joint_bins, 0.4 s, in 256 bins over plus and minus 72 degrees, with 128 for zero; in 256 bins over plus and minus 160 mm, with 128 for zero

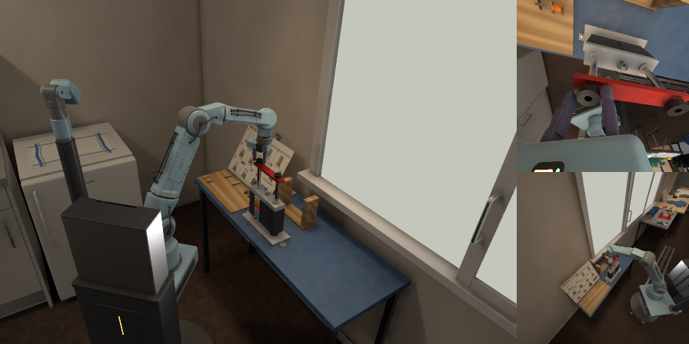R joints 21 27 -22 82 -15 87 130, 495 -307 333, -1 0 -100, -33 -94 0, 40. Torso joints 450. Base. Camera -909 -572 1108, 85 17 -50, 22 -98 3

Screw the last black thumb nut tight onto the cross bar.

138 129 146 123 119 129 52 140 128 128 128 128
